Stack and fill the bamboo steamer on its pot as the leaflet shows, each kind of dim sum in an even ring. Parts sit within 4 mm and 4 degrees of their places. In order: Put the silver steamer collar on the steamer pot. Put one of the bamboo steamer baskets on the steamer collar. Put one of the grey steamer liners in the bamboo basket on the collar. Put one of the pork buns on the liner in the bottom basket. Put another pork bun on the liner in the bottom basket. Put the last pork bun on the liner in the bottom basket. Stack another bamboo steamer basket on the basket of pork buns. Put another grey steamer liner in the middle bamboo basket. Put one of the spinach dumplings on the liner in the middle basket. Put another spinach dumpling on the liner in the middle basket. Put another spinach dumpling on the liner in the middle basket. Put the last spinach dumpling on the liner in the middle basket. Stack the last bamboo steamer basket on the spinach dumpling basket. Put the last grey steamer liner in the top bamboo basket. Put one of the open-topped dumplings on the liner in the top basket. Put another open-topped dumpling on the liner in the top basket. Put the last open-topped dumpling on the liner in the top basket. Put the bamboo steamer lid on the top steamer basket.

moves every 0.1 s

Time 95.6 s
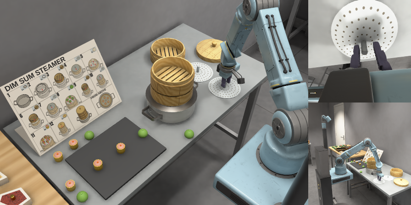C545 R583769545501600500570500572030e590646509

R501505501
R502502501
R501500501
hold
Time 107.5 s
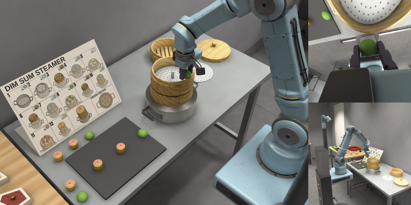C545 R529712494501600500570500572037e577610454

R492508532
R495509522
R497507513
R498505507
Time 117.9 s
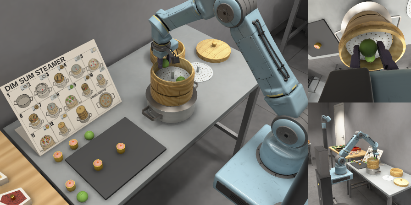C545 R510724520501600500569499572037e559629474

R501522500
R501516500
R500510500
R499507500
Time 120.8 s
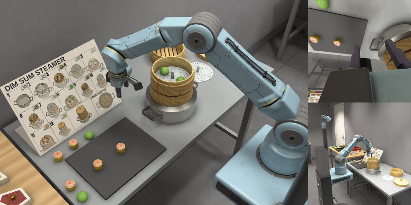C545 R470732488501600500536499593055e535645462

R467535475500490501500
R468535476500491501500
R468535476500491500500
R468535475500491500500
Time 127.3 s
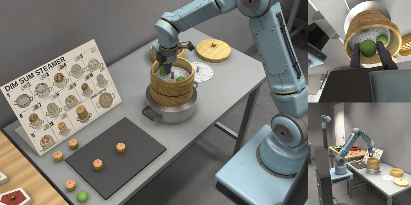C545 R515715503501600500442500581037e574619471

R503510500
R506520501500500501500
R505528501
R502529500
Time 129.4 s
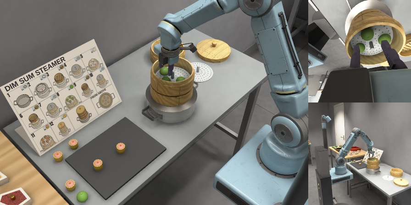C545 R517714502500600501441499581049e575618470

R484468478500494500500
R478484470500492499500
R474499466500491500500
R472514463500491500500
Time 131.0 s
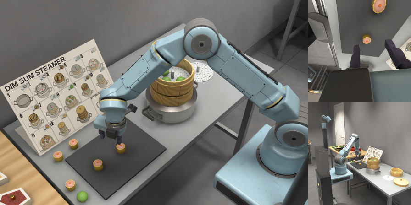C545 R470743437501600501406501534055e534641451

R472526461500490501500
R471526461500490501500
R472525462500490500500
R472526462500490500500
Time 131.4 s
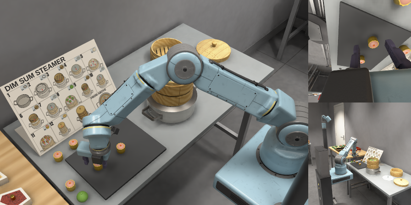C545 R458754420501600501402501520055e522655441

R472525463500490501500
R476522468500492501500
R483516477500494500500
R490509486
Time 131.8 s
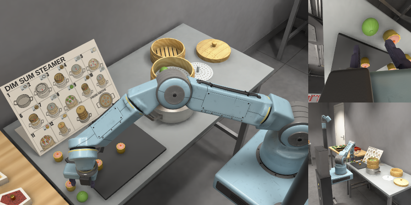C545 R449763407501600501400501508055e515670431

R495505493500498500500
R498502497
hold
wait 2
R499500500
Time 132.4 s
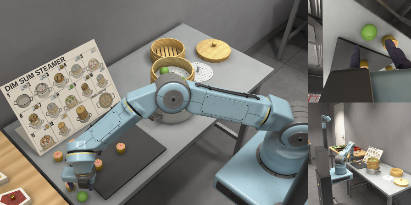C545 R448763405501600501400501507055e514672430

R499501499
R498507494499500501500
R496514490
R496517491
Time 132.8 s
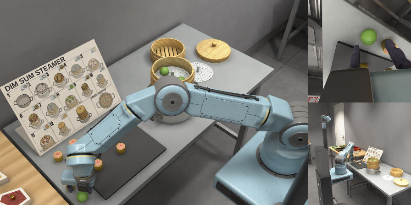C545 R447766403500600500400500507055e513675428

R498517495
R499513498
R500510500500500500490
R499505500
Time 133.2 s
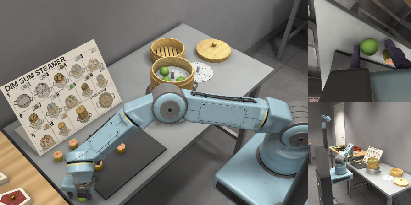C545 R446772402500600500400500507052e512680427

R498501500
hold
hold
R500500501500500500495
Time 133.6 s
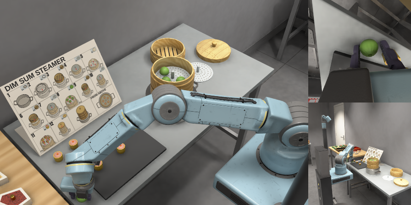C545 R446773402500600500400500507045e512681427

hold
hold
hold
R500500500500500500497
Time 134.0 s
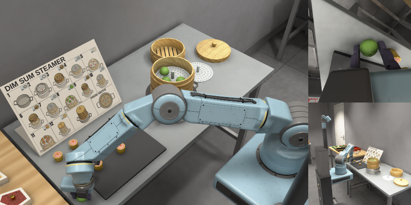C545 R446773402500600500400500507039e512681427

R500500500500500500497
hold
hold
hold
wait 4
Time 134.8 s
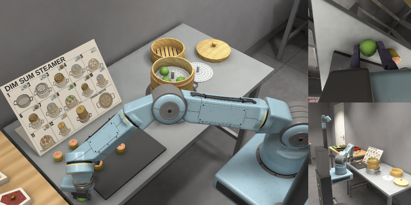C545 R446773402500600500400500507037e512681427

R500491500
R501481501500501499500
R506472508500502500500
R512468517500504500500
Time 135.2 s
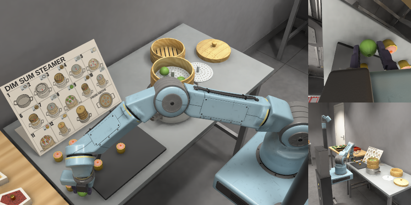C545 R448764404500600500400500509037e513674428

R520469527500506500500
R526474535500507500500
R530477540500508500500
R530477540500509499500
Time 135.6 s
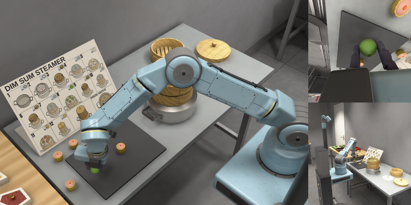C545 R459752420500600500402500521037e521657439

R529477539500509499500
R529478540500508500500
R529478540500508500500
R529478539500508499500
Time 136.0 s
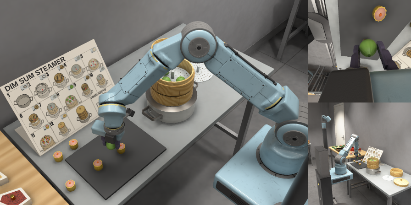C545 R470744436500600500405500532037e532642450

R530477540500509499500
R530477540500509500500
R529478540500508500500
R529478540500508499500
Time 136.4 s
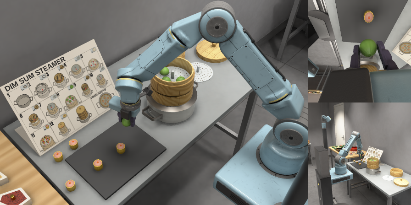C545 R485733455500600500411500546037e546631458

R530477541500509499500
R530477540500508500500
R529478540500508500500
R530478541500509499500
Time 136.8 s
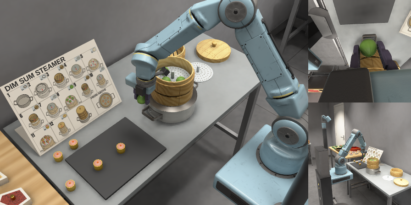C545 R497723473500600500418500557037e559623463

R529478540500509499500
R529479540501508500500
R531483541501508500500
R532487542500509500500
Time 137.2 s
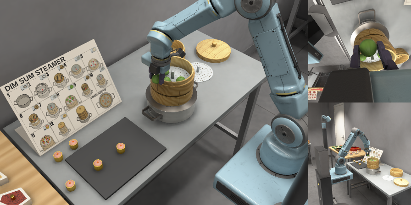C545 R510715491500600500426500567037e571618466

R532490545500510500500
R532492544500509500500
R532496542500509499500
R530499540500509499500
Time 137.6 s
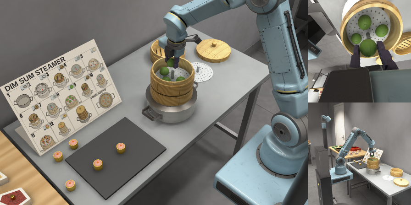C545 R524712510501600500436500577037e580616471

R524506533500507500500
R518510524500505500500
R511509514500503500500
R505505507
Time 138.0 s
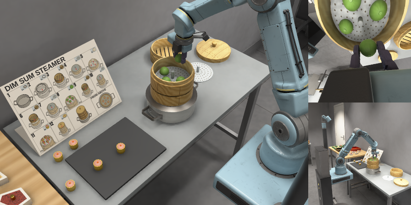C545 R531715519500600500441500581037e582618476

R502502503
hold
hold
R500500500
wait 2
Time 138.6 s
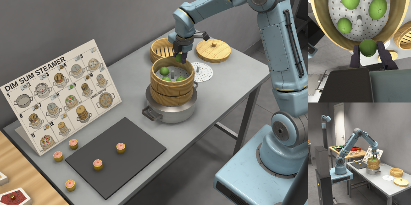C545 R531715520500600500441500581037e582619477

R501510499
R501521499501501500500
R500527499
R500527499
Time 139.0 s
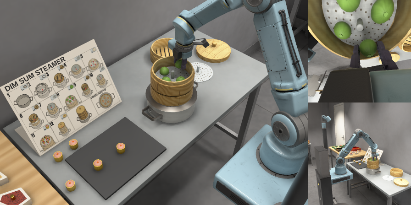C545 R531724519501600501442500581037e580621479

R501524500
R500517501
R500511500
R500507500
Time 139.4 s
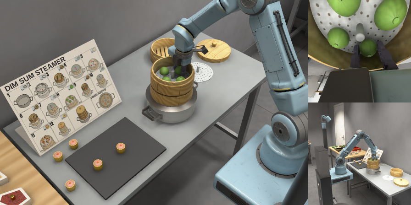C545 R531731520500600501442500581037e578624483

R501504500
R500502500500500500510
hold
R500500500
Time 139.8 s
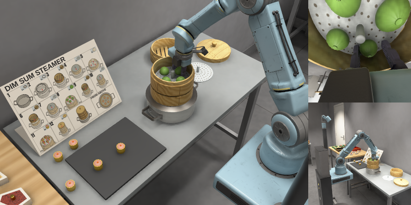C545 R531732520501600501442500581047e577625483

hold
hold
R501499499
R501497498
R501487498
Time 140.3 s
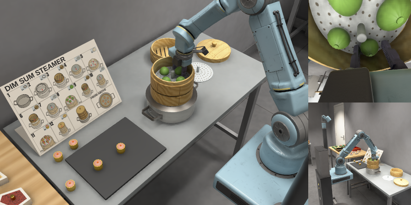C545 R532731519500600501442500581047e578624483

R500475499
R500462501
R499456504500500499481
R499458514500502499500
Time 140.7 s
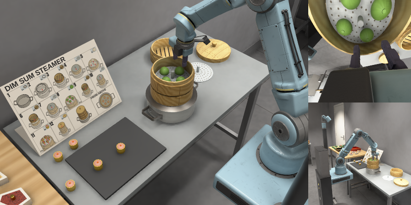C545 R532719519500600501442500582047e582619477

R498467524499504500500
R497482535499505500500
R497498540500506500500
R497516542500507500500
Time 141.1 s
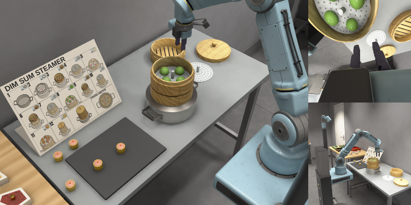C545 R530708533501600500448500586028e582622481

R497528541500507500500
R497534539500506500500
R497538538501506500500
R497539537501506500500
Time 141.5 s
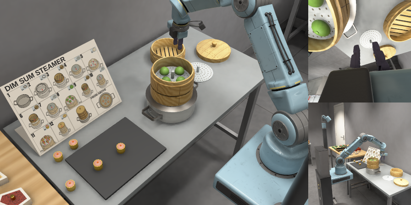C545 R529721551501600500457500590028e576636495

R497539536500506500500
R498540537500506500500
R498541538501506500500
R497540537501506501500
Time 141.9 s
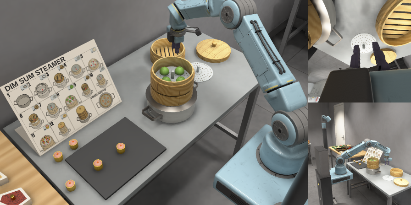C545 R527736565501600500464501593028e571655507

R497538535500506501500
R499531529500505500500
R499524521501504500500
R499514512
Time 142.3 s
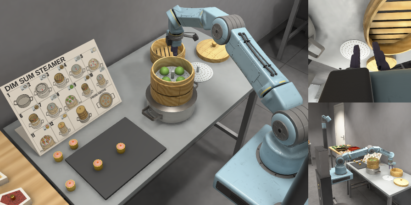C545 R526751579501600500472500596028e568675515

R499507506
R499503503
hold
hold
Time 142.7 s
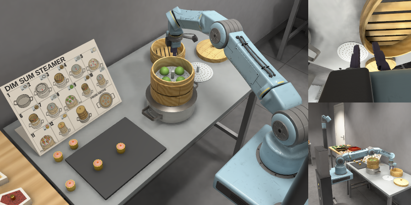C545 R526754581501600500473500596028e567679515

hold
R498508500
R497517501
R498524500
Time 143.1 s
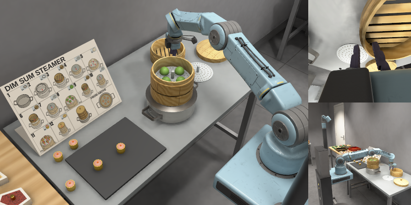C545 R525757581501600501473500596028e567682516

R500524500
R500521500
R500517500
R500510500
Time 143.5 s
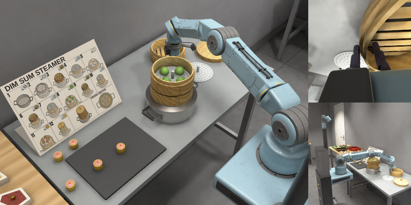C545 R525766581501600500473500596028e566688516

R500507500500500500488
R499504501
R499501502
R500500502
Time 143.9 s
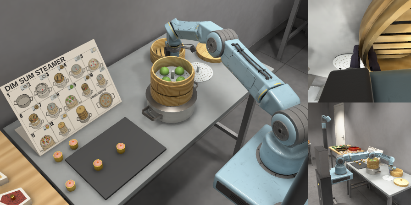C545 R525768581501600500473500596016e566690517

hold
hold
R500500500500500500484
hold
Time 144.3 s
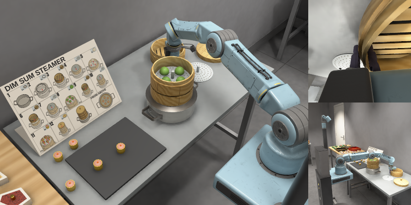C545 R525768582501600500473500596016e566691517

hold
hold
hold
hold
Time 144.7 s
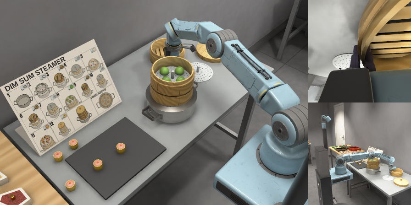C545 R525768582501600500473500596010e566691517

R500499500
R500491500
R499480498500501500500
R497467491501503500500
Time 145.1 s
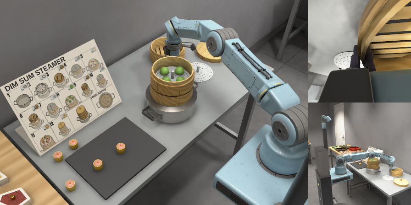C545 R525766581501600500473501596010e566688516

R494458481501506500500
R493454473501507500500
R493453469500508500500
R493454468500509500500
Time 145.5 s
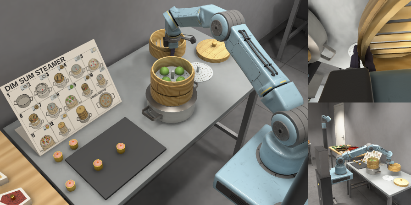C545 R522746570501600500483500599010e566665510

R492454468500509500500
R492454468500509500500
R493455469500509500500
R492455468500509500500
